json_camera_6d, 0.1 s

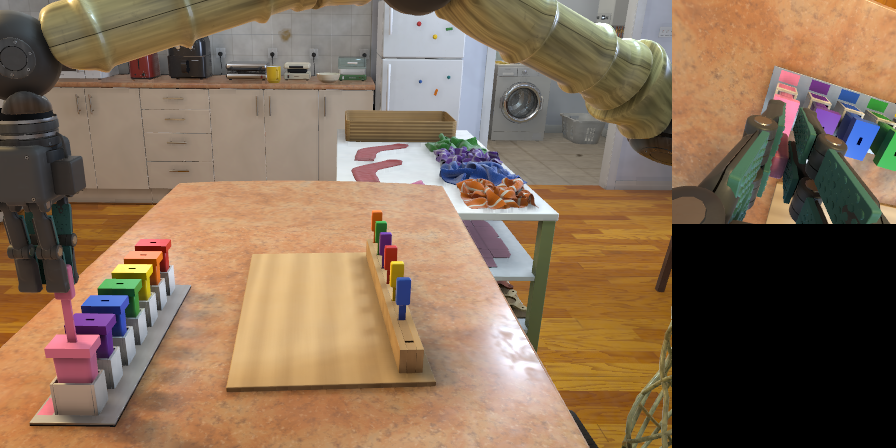R -319 54 647, -1 95 32, 0 -32 95, 11. Base. Camera 454, 1 -94 -34
{"arm": {"position": [-0.319, 0.054, 0.647], "rotation": [-1.000, -0.010, -0.002, 0.001, -0.317, 0.948], "gripper": 0.011}, "base": [0.000, 0.000, 0.000]}

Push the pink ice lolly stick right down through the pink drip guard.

{"arm": {"position": [-0.319, 0.075, 0.655], "rotation": [-1.000, -0.010, -0.002, 0.001, -0.318, 0.948], "gripper": 0.000}, "base": [0.000, 0.000, 0.000]}
